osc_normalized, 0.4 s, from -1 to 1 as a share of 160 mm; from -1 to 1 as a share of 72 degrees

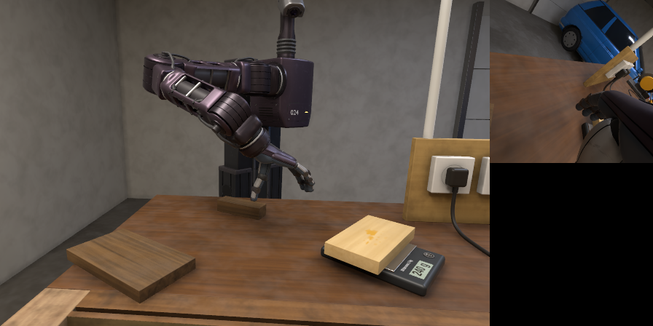R 361 -357 86, 6 9 -99, 35 93 10, 81, tips 13 -20 99, 17 98 99, 3 99 100, -11 100 97, -23 96 79. Camera 763 -811 271, -74 65 -20, 66 75 2

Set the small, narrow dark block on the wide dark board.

[-0.287, 0.011, 0.000, -0.020, -0.053, 0.215, -1.00, 0.000, 0.000, 0.000, 0.000, 0.000, 0.000, 0.000, 0.000, 0.000, 0.000, 0.000, 0.000, 0.000, 0.000, 0.000]
